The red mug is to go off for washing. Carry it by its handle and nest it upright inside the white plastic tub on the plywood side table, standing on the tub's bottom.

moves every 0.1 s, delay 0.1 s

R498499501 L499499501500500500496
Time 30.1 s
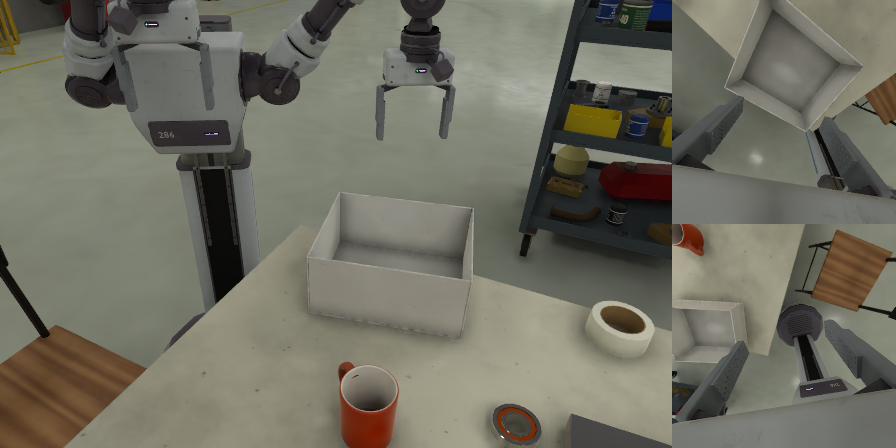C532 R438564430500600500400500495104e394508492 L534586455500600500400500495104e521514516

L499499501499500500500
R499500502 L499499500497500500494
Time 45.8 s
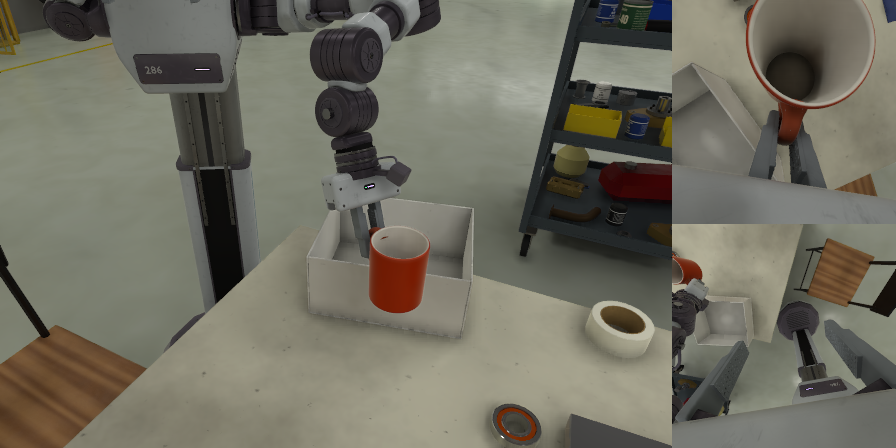C532 R438526430500600500400500495104e394470492 L515616401519591464412500453014e530531475

L512499532
L518501545
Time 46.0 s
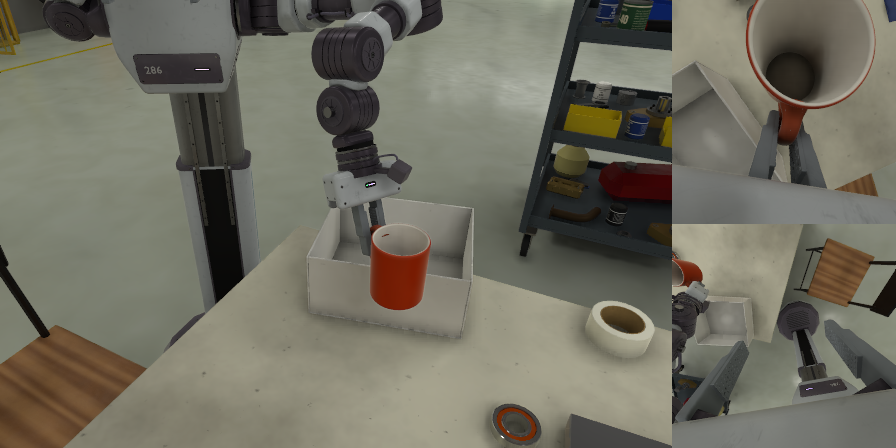C532 R437526430500600500400500495104e394470492 L517617405519591464412500453014e535532480

L522504553
L523506556
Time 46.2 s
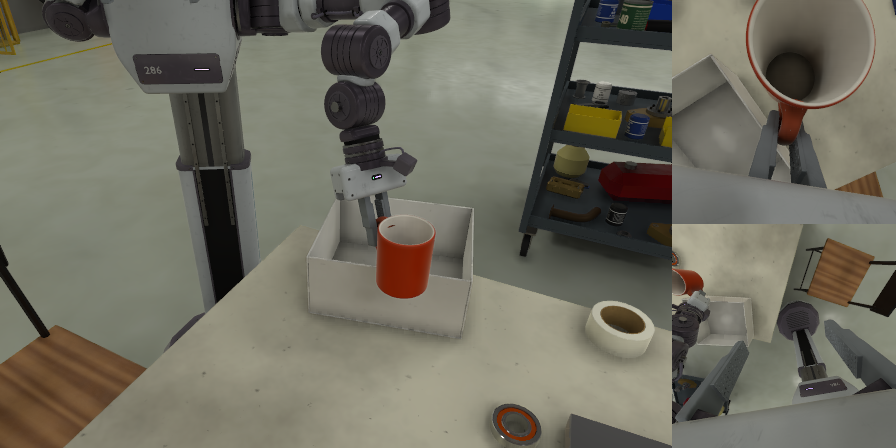C532 R437526430500600500400500495104e394470492 L521617414519591464412500453014e542533489

L522508555e526508548
L521510554
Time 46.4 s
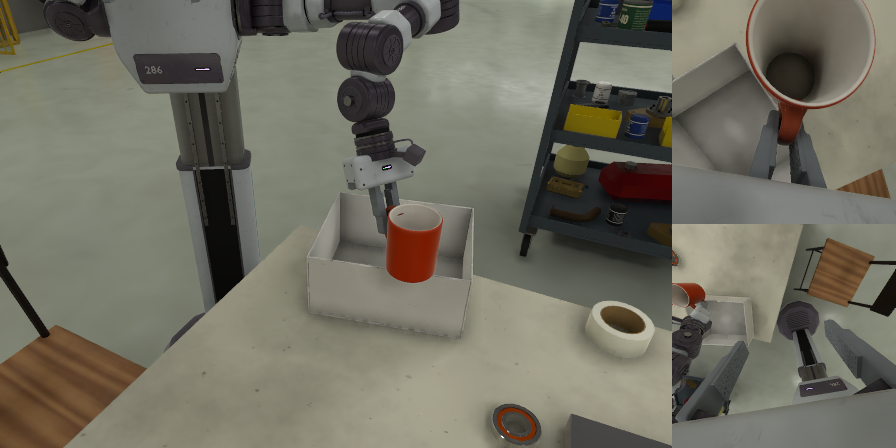C532 R438526430500600500400500495104e394470492 L526619425519591463412500453014e547535499

L519517549
L517528543
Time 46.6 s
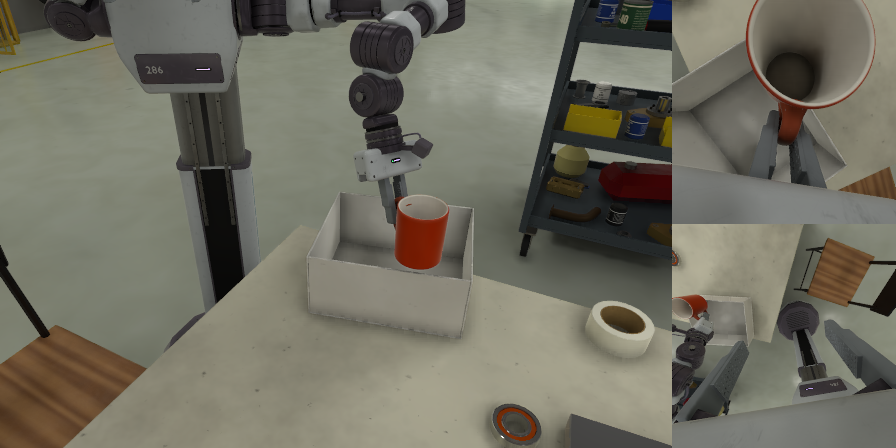C532 R438526430500600500400500495104e394470492 L530621433519591463412499453014e550536504

L511541529
L505550516
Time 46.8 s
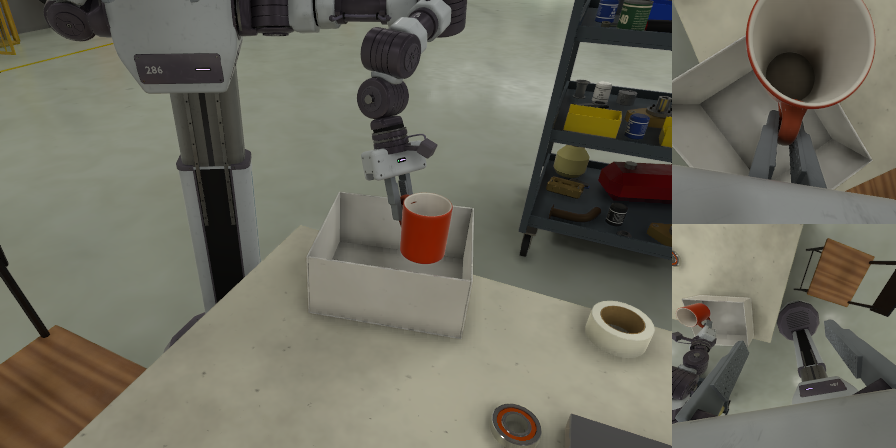C532 R437526430500600500400500495104e394471492 L533626442519591464412500453014e553540513

L501553506
L499551501
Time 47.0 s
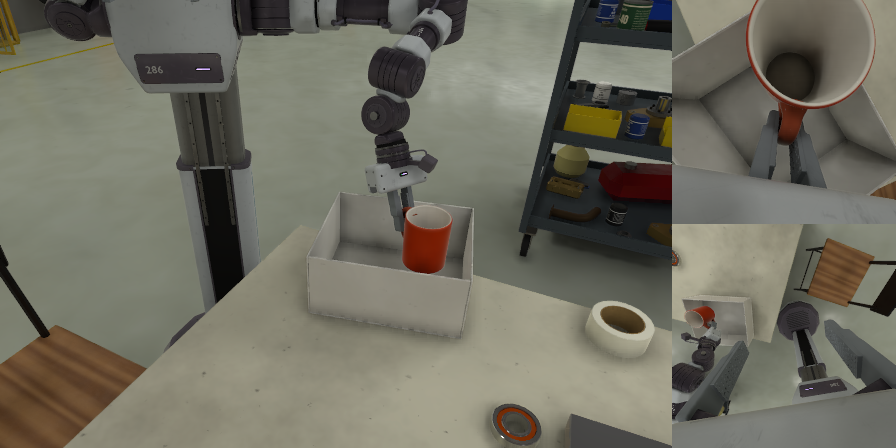C532 R438526430500600500400500495104e394471492 L535640446519591464412500452014e553546514

L499543500
L498533501
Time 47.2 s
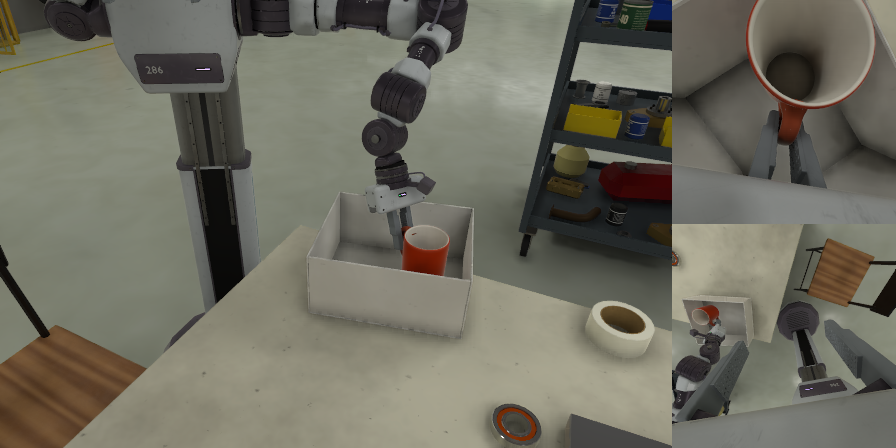C532 R438526430500600500400500495104e394471492 L535648446519591465412500452014e553548513

L498522501
L498514501
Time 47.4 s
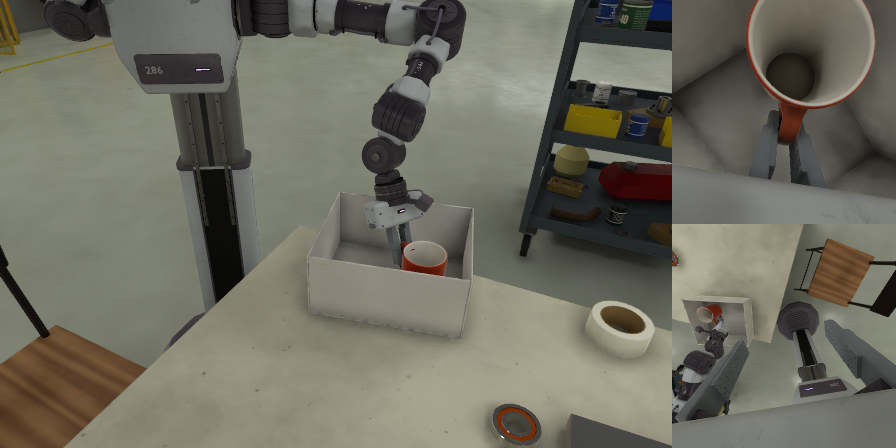C532 R438526430500600500400500495104e394470492 L535657446519591464412500452014e552552510

L499507500
L499503500
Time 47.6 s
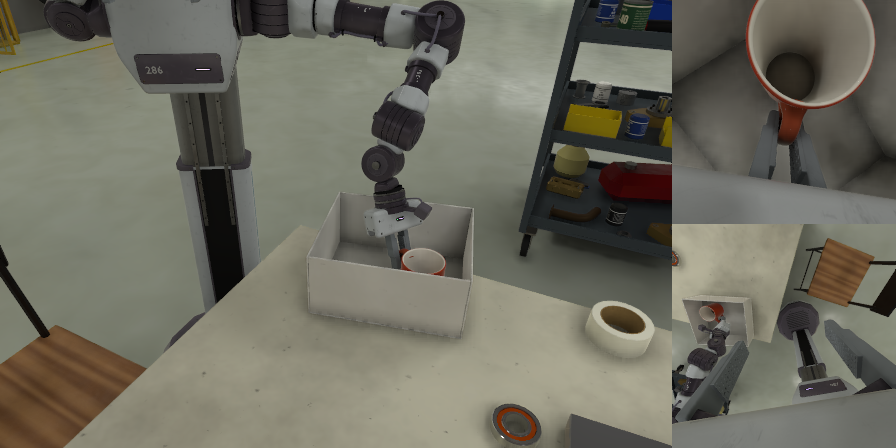C532 R438526430500600500400500495104e394470492 L535660446519591464412500452014e551553509

L498500500
hold
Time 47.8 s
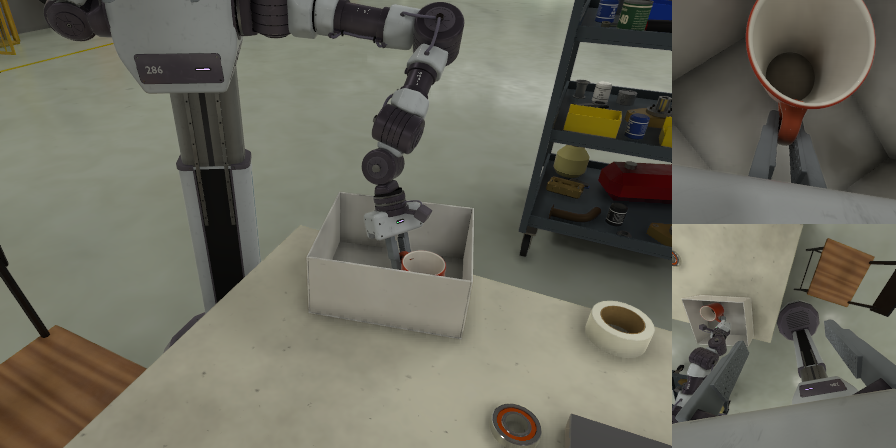C532 R437526430500600500400500495104e394471492 L536660446520591464412500452014e551553509

hold
L498500501500500500529
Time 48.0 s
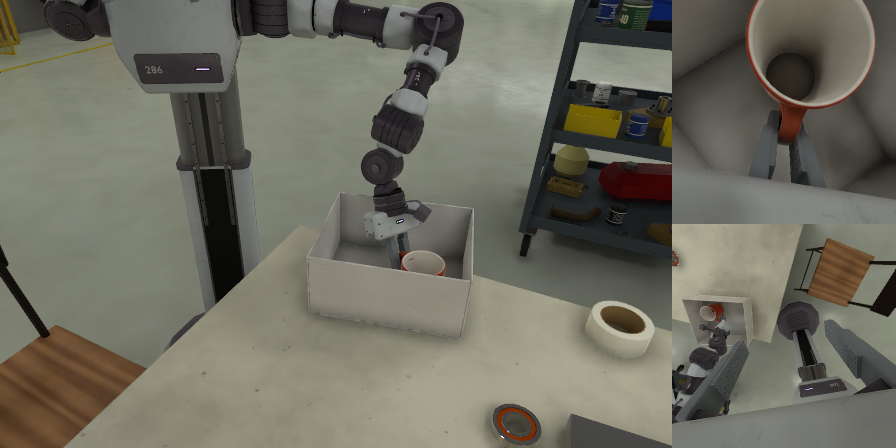C532 R437526430500600500400500495104e394471492 L535660446520591464412500452014e551553509

L498499501
hold
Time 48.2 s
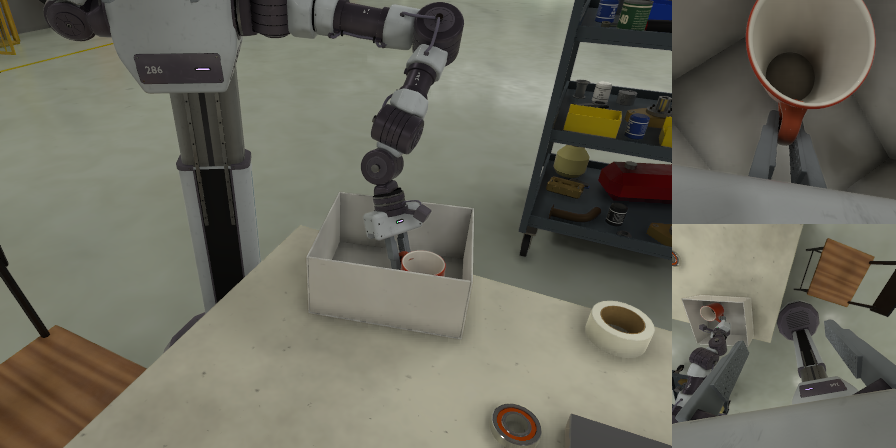C532 R438526430500600500400500495104e394471492 L535660446520591464412500452015e551553509

L499497501
L499493501
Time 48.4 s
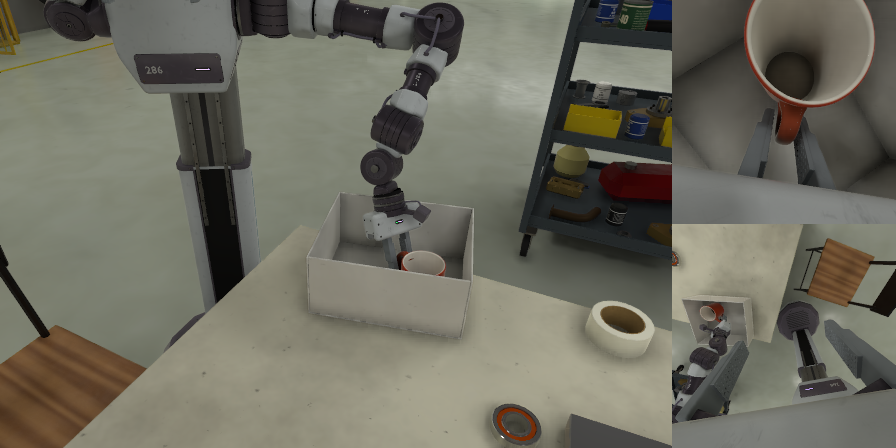C532 R438526430500600500400500495104e394471492 L535660446520591464412500452030e551553509

L498485502
L498470503
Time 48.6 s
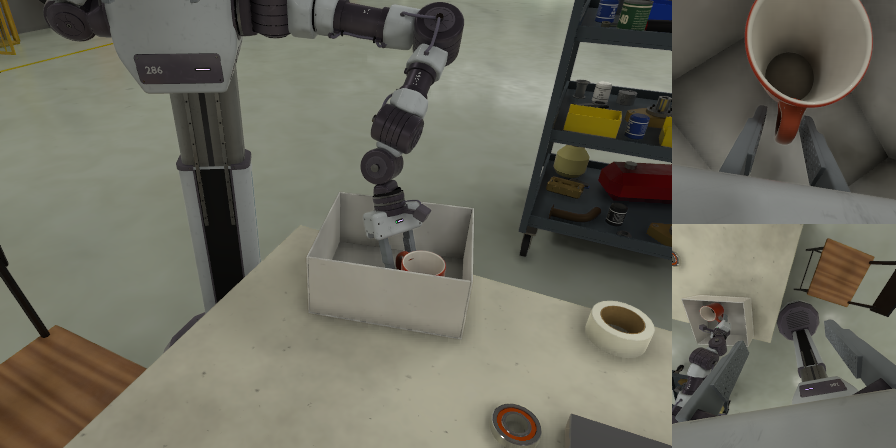C532 R438526430500600500400500495104e394471492 L535659446520591464412500452044e551553509

L498457503500500500536
L498449502
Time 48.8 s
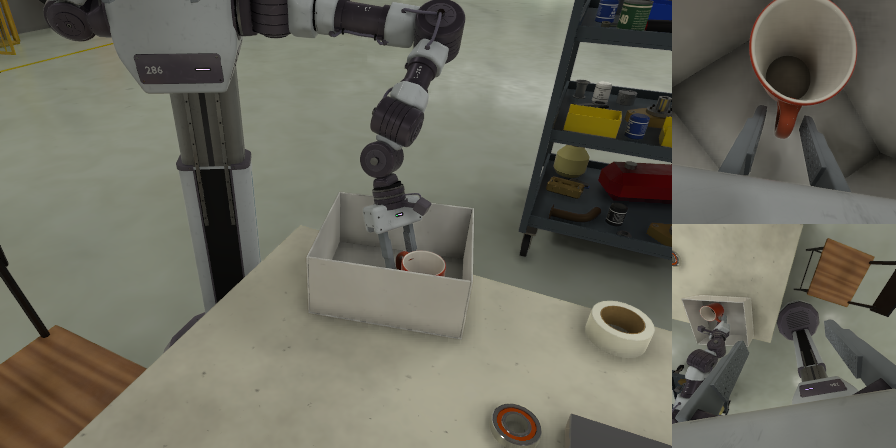C532 R438526430500600500400500495104e394471492 L535652446520591463412500452044e553549513

L499447502
L499450502
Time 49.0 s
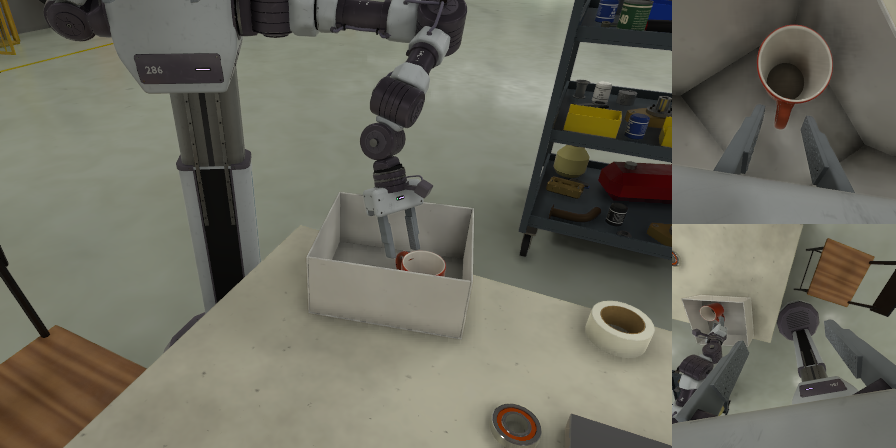C532 R438526430500600500400500495104e394471492 L535642447519591463412500453056e554546516

L499455501
L499469501
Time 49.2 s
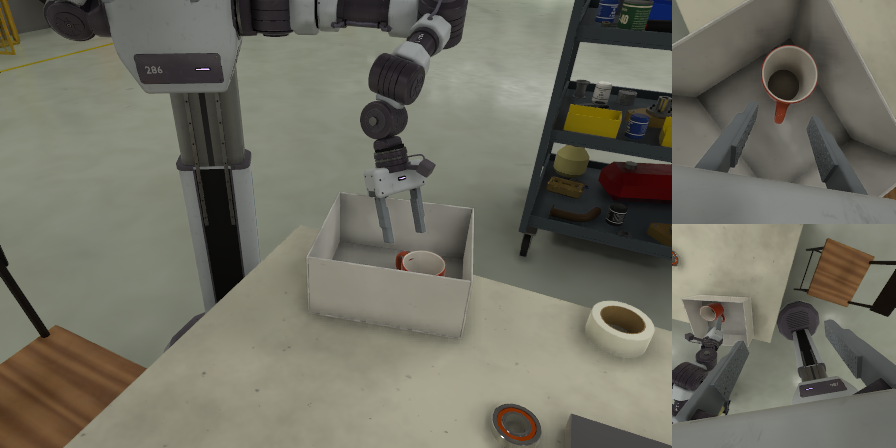C532 R437526430500600500400500495104e394471492 L535632447519591463412500453074e554544518

L499482501
L499492501
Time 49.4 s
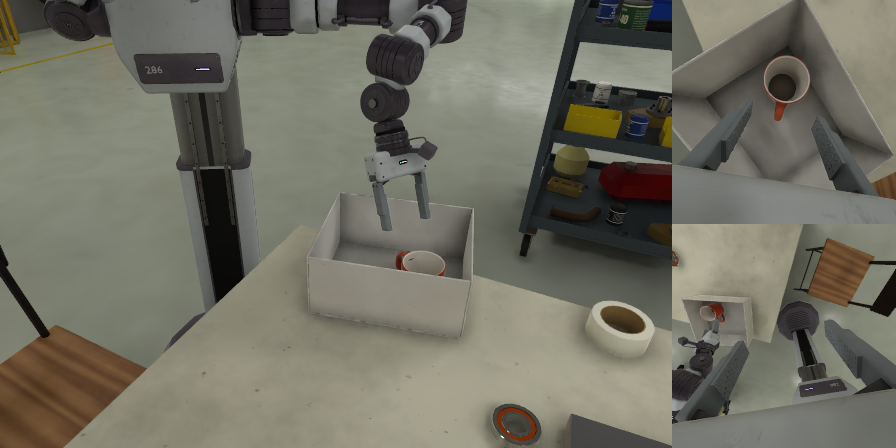C532 R437526430500600500400500495104e394471492 L535627447519591463412500453080e554544519

hold
hold
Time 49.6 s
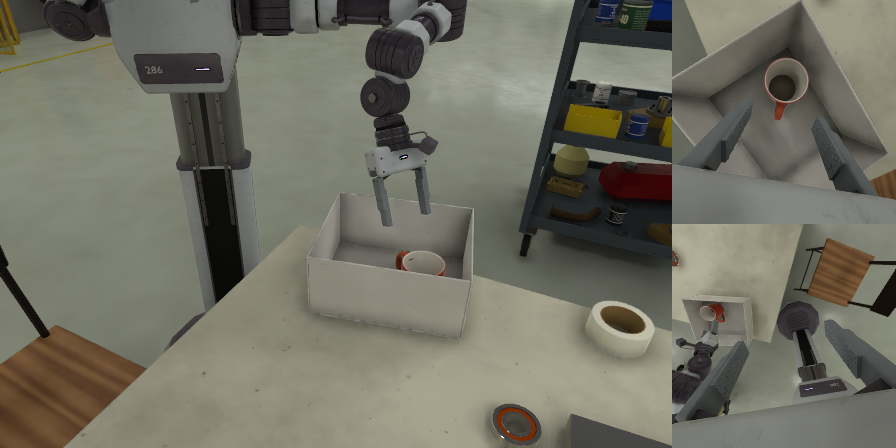C532 R437526430500600500400500495104e394471492 L535626447520591464412500452080e554543519

hold
hold
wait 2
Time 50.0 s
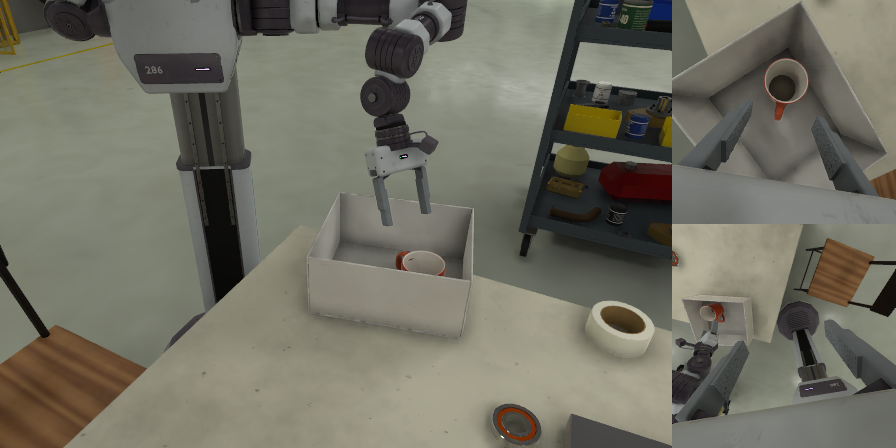C532 R438526430500600500400500495104e394471492 L535626447520591464412500452080e554543518

L498500500
hold
hold
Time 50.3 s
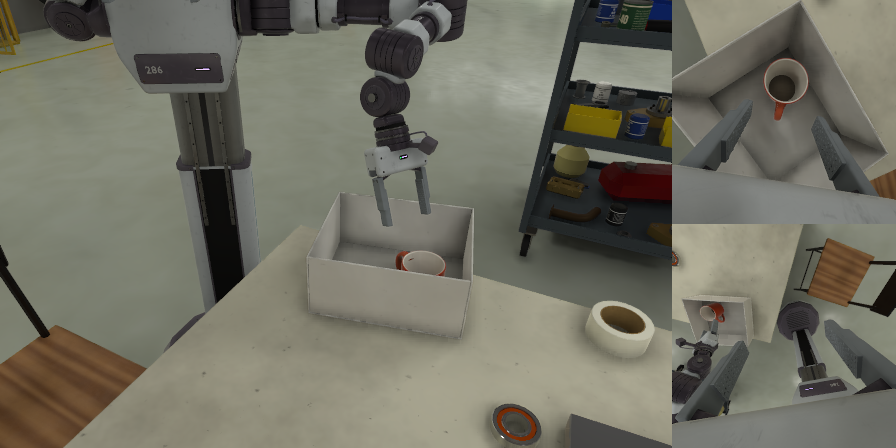C532 R438526430500600500400500495104e394471492 L535626447520591464412500452080e554543518

hold
hold
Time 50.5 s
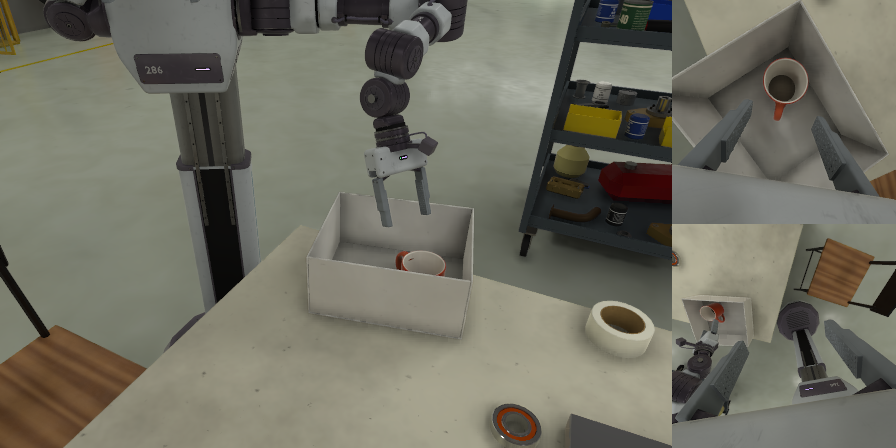C532 R438526430500600500400500495104e394471492 L535626446520591464412500452080e554543518

hold
hold
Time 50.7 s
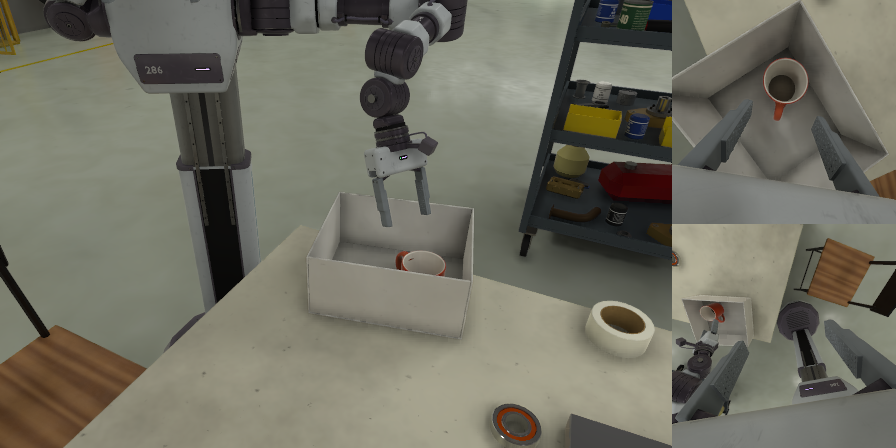C532 R437526430500600500400500495104e394471492 L535626446520591464412500452080e554543518

hold
hold
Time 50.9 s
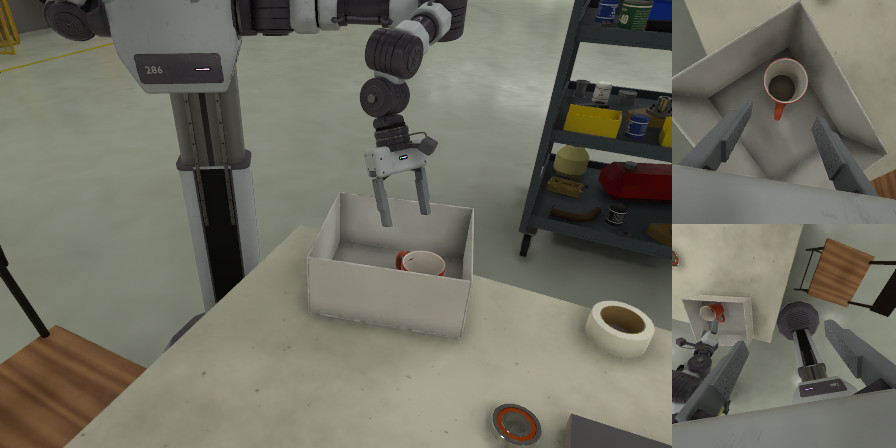C532 R437526430500600500400500495104e394471492 L535626446520591464412500452080e554543518

hold
hold
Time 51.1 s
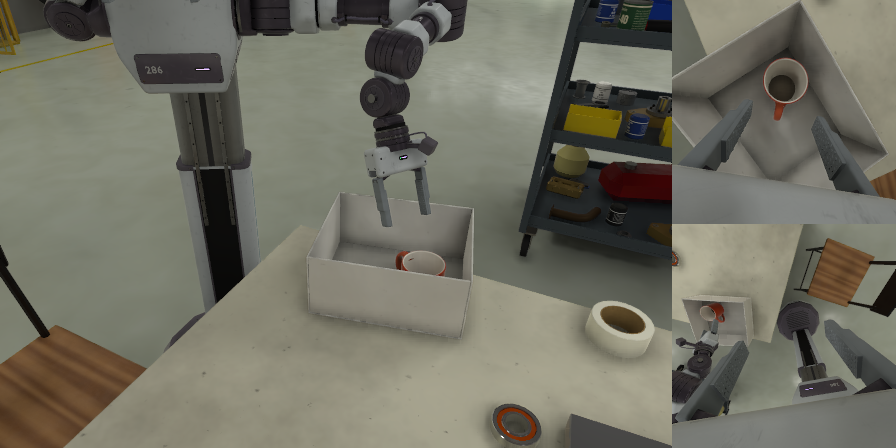C532 R437526430500600500400500495104e394471492 L535626446520591464412500452080e554543518

done
